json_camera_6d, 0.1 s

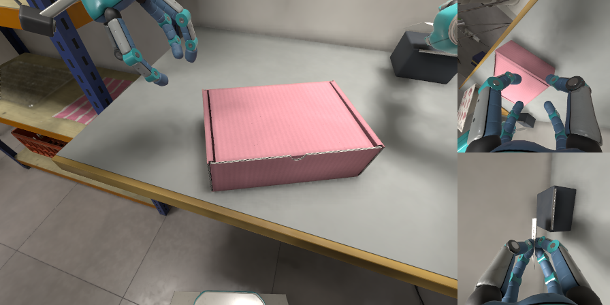R 418 -240 401, 49 -43 76, -67 38 64, 0, tips 0 -5 123, 7 0 124, 0 7 123, -8 0 122. L -84 -125 295, 44 61 65, -88 18 43, 54, tips 0 34 123, 34 0 123, 0 -34 123, -34 0 123. Base. Head 1 51. Camera 1090, 0 -63 -78
{"right": {"position": [0.418, -0.240, 0.401], "rotation": [0.562, 0.821, 0.103, -0.670, 0.378, 0.639], "gripper": 0.000, "thumb": [0.000, -0.005, 0.123], "index": [0.007, 0.000, 0.124], "middle": [0.000, 0.007, 0.123], "ring": [-0.008, 0.000, 0.122]}, "left": {"position": [-0.084, -0.125, 0.295], "rotation": [-0.147, 0.770, -0.621, -0.884, 0.179, 0.432], "gripper": 0.054, "thumb": [0.000, 0.034, 0.123], "index": [0.034, 0.000, 0.123], "middle": [0.000, -0.034, 0.123], "ring": [-0.034, 0.000, 0.123]}, "base": [0.000, 0.000, 0.000], "head": [0.024, 0.889]}

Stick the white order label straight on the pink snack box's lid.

{"right": {"position": [0.361, -0.217, 0.380], "rotation": [0.597, 0.794, 0.116, -0.679, 0.424, 0.599], "gripper": 0.000, "thumb": [0.000, 0.007, 0.115], "index": [-0.007, 0.004, 0.115], "middle": [-0.001, -0.007, 0.115], "ring": [0.004, 0.000, 0.115]}, "left": {"position": [-0.084, -0.125, 0.295], "rotation": [-0.147, 0.770, -0.621, -0.884, 0.179, 0.431], "gripper": 0.055, "thumb": [0.000, 0.033, 0.123], "index": [0.034, 0.000, 0.123], "middle": [0.000, -0.034, 0.123], "ring": [-0.034, 0.000, 0.123]}, "base": [0.000, 0.000, 0.000], "head": [0.024, 0.889]}
